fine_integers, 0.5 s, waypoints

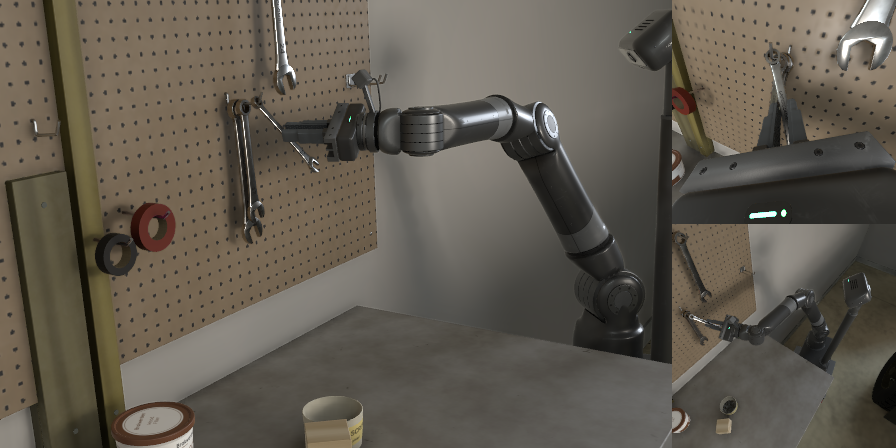R 509 566 445, 98 19 1, 16 -89 42, 12. Camera -158 1784 619, 42 -87 -24, -90 -43 -5
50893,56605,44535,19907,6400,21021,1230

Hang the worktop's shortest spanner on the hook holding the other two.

53072,57991,42905,17231,3017,23695,0
